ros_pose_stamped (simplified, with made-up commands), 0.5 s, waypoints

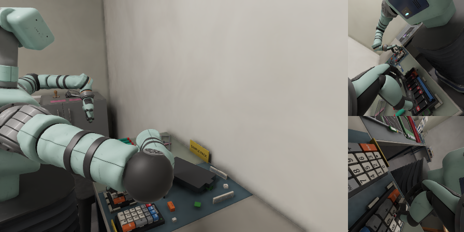R 289 -224 842, 6 30 -95, -98 21 0, 5, tips 15 26 90, 15 50 92, 5 37 54. L 362 198 955, 0 0 -100, 14 99 0, 17, tips 14 -19 91, 14 -60 92, 5 -37 62. Base. Camera 22 -784 1297, 64 71 -30, 75 -67 2
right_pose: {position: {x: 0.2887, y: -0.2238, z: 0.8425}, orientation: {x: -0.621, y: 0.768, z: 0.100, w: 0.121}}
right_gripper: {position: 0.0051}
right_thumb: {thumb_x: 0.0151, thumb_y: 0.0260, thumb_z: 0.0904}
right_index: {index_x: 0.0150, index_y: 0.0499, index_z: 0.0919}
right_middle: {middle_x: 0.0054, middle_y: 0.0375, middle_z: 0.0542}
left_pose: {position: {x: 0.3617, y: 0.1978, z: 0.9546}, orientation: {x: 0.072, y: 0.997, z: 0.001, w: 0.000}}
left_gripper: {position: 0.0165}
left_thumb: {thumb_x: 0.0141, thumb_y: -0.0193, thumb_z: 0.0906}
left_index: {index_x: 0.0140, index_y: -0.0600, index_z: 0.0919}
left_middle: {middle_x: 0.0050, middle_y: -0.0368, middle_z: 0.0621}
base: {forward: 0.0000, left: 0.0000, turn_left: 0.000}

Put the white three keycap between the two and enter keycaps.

right_pose: {position: {x: 0.2888, y: -0.2239, z: 0.8348}, orientation: {x: -0.621, y: 0.768, z: 0.099, w: 0.121}}
right_gripper: {position: 0.0000}
right_thumb: {thumb_x: 0.0154, thumb_y: 0.0292, thumb_z: 0.0891}
right_index: {index_x: 0.0158, index_y: 0.0466, index_z: 0.0903}
right_middle: {middle_x: 0.0055, middle_y: 0.0375, middle_z: 0.0541}
left_pose: {position: {x: 0.3613, y: 0.1980, z: 0.9546}, orientation: {x: 0.072, y: 0.997, z: 0.001, w: 0.001}}
left_gripper: {position: 0.0169}
left_thumb: {thumb_x: 0.0138, thumb_y: -0.0185, thumb_z: 0.0910}
left_index: {index_x: 0.0133, index_y: -0.0605, index_z: 0.0925}
left_middle: {middle_x: 0.0047, middle_y: -0.0368, middle_z: 0.0619}
